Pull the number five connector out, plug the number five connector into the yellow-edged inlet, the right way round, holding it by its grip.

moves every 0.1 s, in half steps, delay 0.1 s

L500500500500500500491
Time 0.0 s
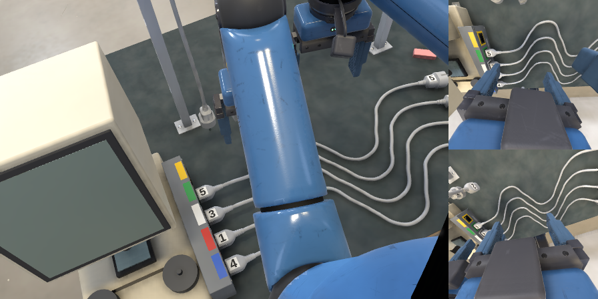C557 R526615355500600500599500515094e580573299 L498622336500600500599500515094e509589261

R504500499 L497500500501494501500
R510500499 L494502500503484503482
R517500501 L489506497504474507500
R524502503 L486510494505468509491
R528504501 L485512495505466509500
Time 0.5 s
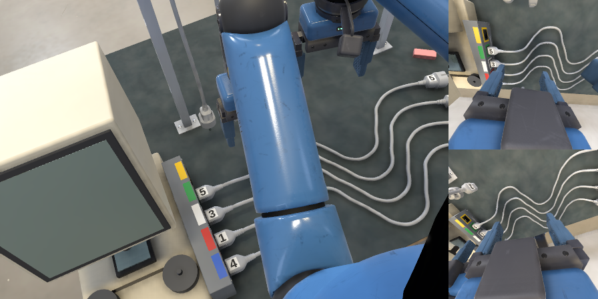C557 R530615356500600500599500515094e582574299 L495624335494600503593504535067e509590258

R527502500 L482514495504466507491
R525502501 L480514493504466507500
R527504503 L480514493505466509491
R527504503 L479514495505466509500
R527504500 L480514493505466509491
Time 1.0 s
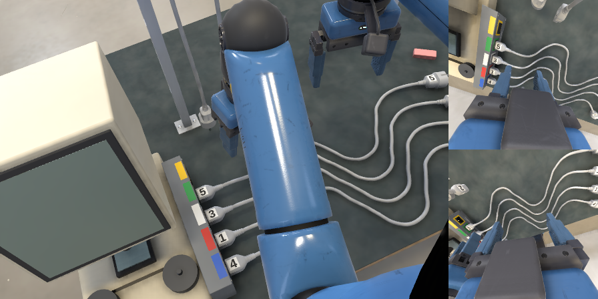C557 R537616356500600500599500515094e587577297 L489628334485599504576509564042e510590255

R527504500 L482516495505464509500
R527502503 L483516494505466509500
R524502503 L482516495505466509500
R521502502 L483516494505466509500
R517502501 L483516494505466509500
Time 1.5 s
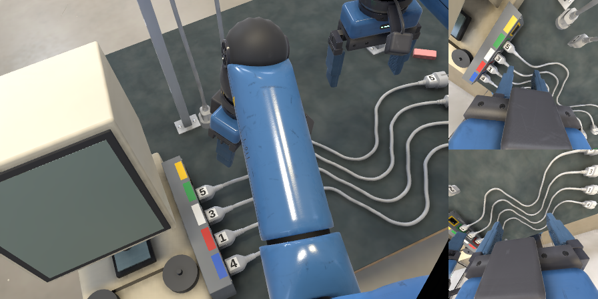C557 R544617357500600500599500515094e590579296 L484633332476597502550510586040e510590253

R511502501 L483518494504466507500
R507500499 L483518494504466507500
L483518494504466510500
L485518495505466509500
R500500500 L487518495505466509500
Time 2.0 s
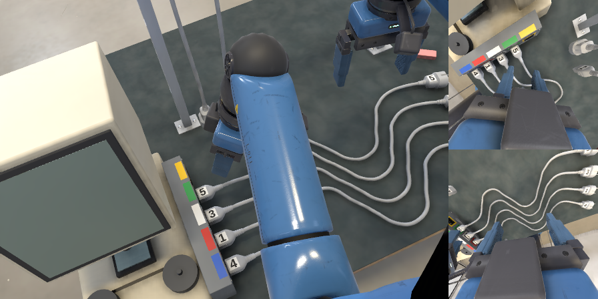C557 R545617357500600500599500515094e591579295 L480638331469595498521509597040e510590254

L487518495505466509500
L487520495505466509500
L487520495505464509500
L490520495505466509500
L492518497505466509500
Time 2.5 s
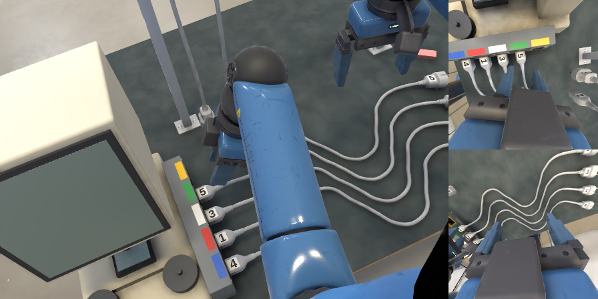C557 R545617357500600500599500515094e591579295 L477644329463592491487505599040e510590256

L494516497504466507500
L496512498504470507500
L497508500503476506500
L499504499503486503500
hold
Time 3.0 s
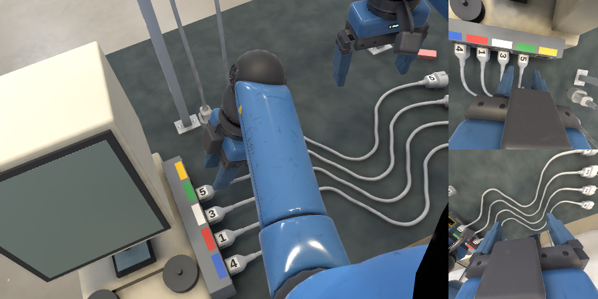C557 R545617357500600500599500515094e591579295 L476647329461591484462500592040e509590259

hold
L500502497500500500500
L493520493
L485538489
L478548488
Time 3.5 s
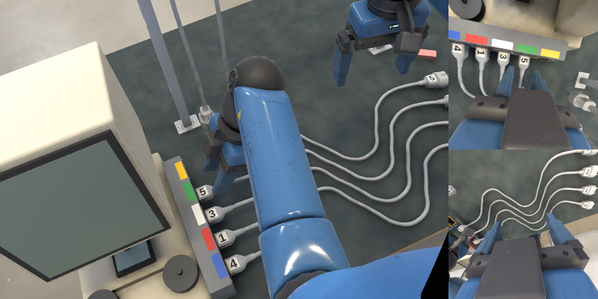C557 R545617357500600500599500515094e591579295 L474651328461591484462500592040e509590259

L476552489
L482540492
L490524495
L496510498
hold
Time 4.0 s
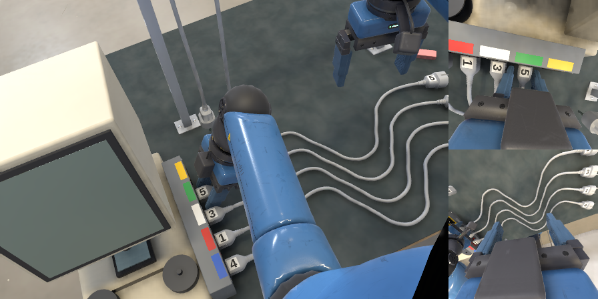C557 R545617357500600500599500515094e591579295 L470661326461591484462500592040e508590259

hold
L501498499500500500460
hold
hold
hold
hold
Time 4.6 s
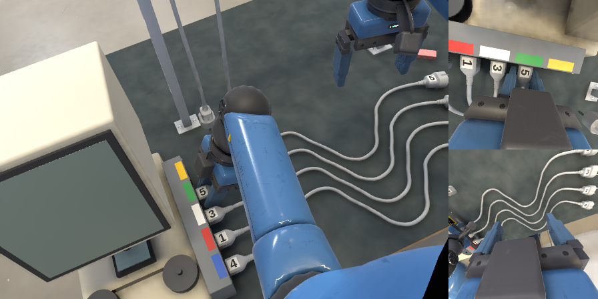C557 R545617357500600500599500515094e591579295 L470660326461591484462500593026e508590259

L500500497
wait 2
L506500500
L513500502
L521500505
L528500507
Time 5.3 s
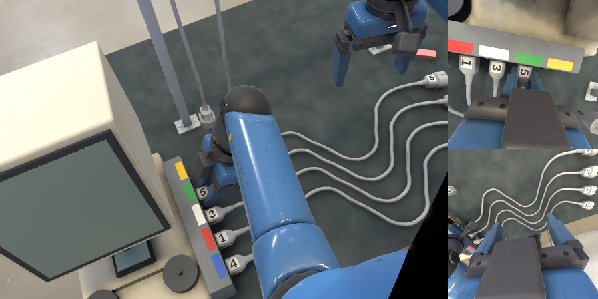C557 R544617356500600500599500515094e591579295 L470660326460590484462500592025e508590259

L535500512
L540500515
L537500523
L518498532
L494498544
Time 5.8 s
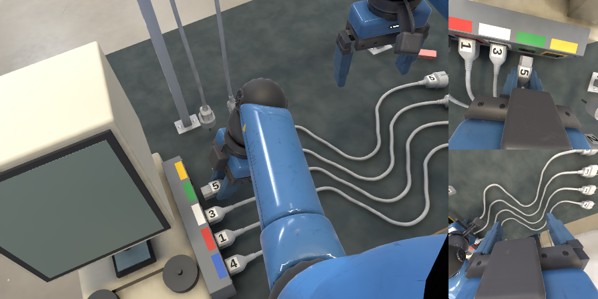C557 R546617357500600500599500515094e592579295 L477660333460590484462500593025e509589264

L479500549
L474500540
L476498524
L485498511
L493498501
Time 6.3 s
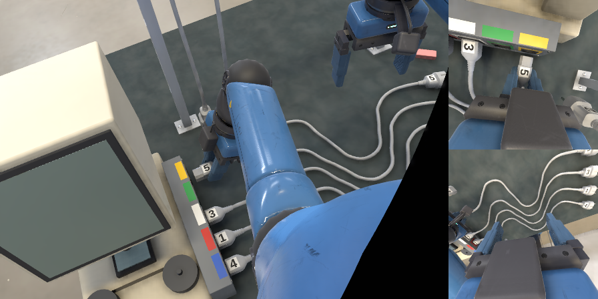C557 R545617357500600500599500515094e591579295 L471661340461591484462500592025e506586273

hold
hold
hold
L499500499
hold
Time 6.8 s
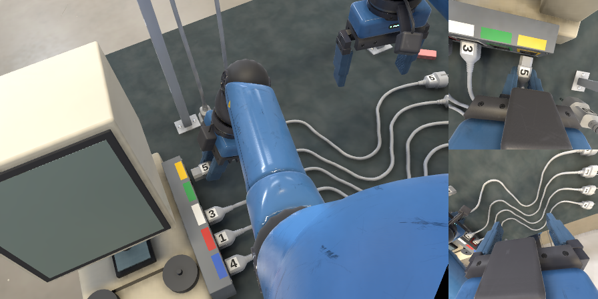C557 R545617357500600500599500515094e591579295 L471661340461591484462500593025e506586273

L497498500499498501500
L494498500
L489500497500498503500
L483500494
L482500492
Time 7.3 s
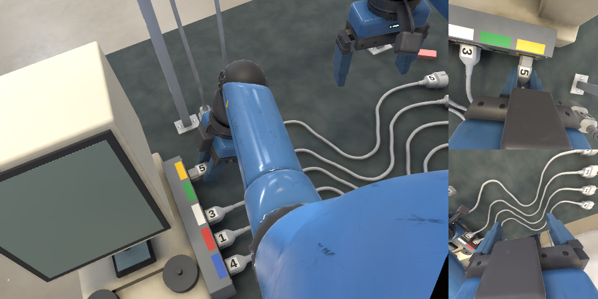C557 R545617357500600500599500515094e591579295 L468660339460590483461500592025e506586273

L481500491
L476500489
L474500489
L469500487
L465500486
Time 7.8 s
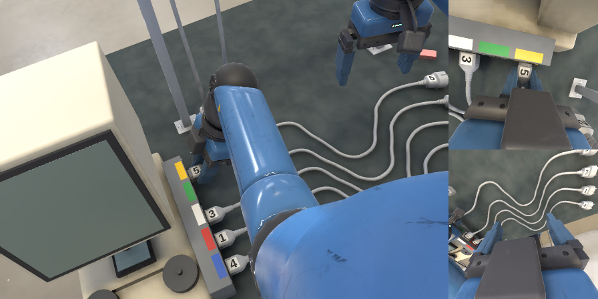C557 R547617357500600500599500514094e592579295 L466660338461591484461500592025e505586272

L465500486
L469500487
L479500492
L490500495
L499500499
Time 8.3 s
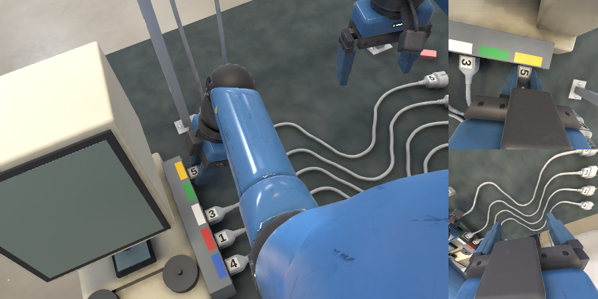C557 R546617357500600500599500515094e591579295 L465660338461591484461500592025e505586272

L506500500
L504500499
hold
hold
L504500499499498501515
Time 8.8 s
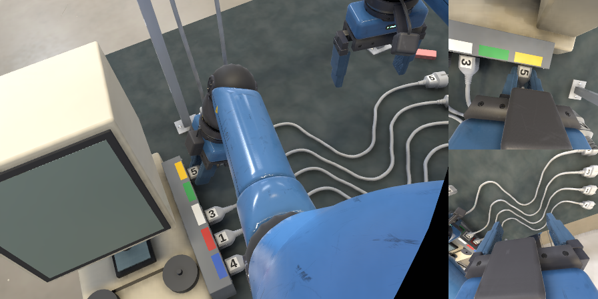C557 R545617357500600500599500515094e591579295 L465660338460590484461500592025e505586272

hold
hold
L506500500
hold
hold
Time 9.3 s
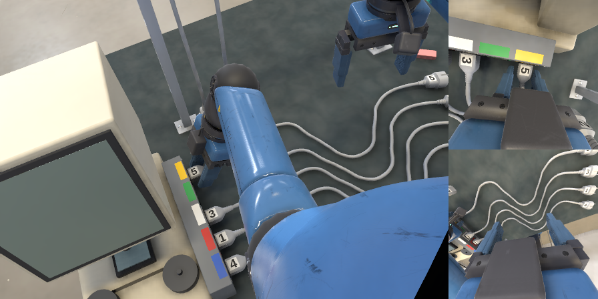C557 R545617357500600500599500515094e591579295 L466660338460590483461500592040e505586273

L503492500
L507482502
L514466506
L522448510
L528438510
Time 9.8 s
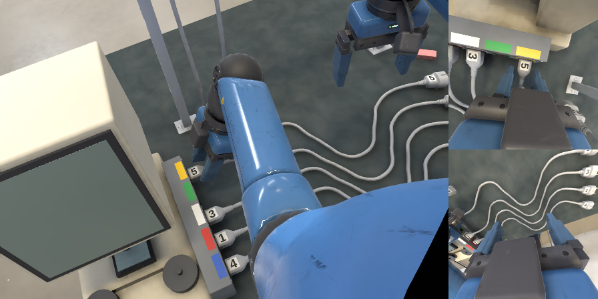C557 R545617357500600500599500515094e591579295 L470651340460590483461500592040e506586272

L529438511
L525446510
L517460506
L508476503
L503490503
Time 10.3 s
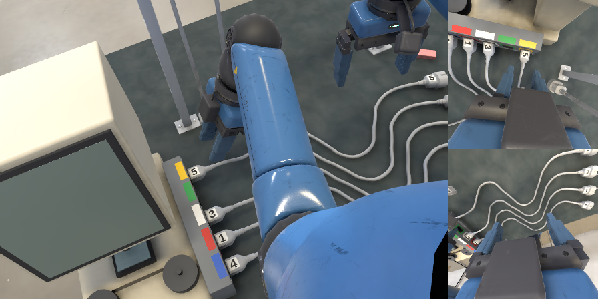C557 R545617357500600500599500515094e591579295 L475640342460590483461500592040e508586272

hold
hold
hold
hold
hold
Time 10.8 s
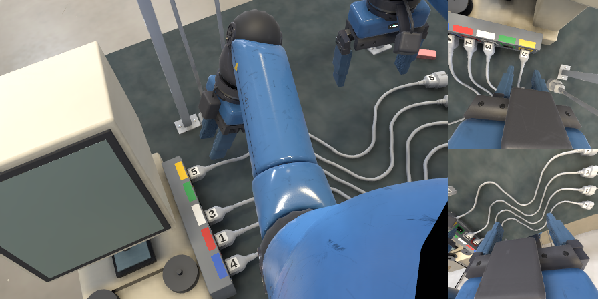C557 R545617357500600500599500515094e591579295 L475640342460590483461500592040e508586272

hold
hold
hold
hold
hold
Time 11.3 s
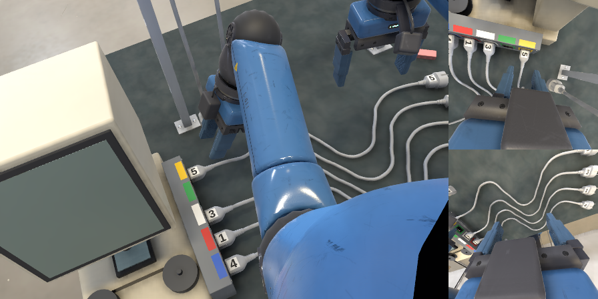C557 R545617357500600500599500515094e591579295 L475640342460590483461500592040e508586272

done
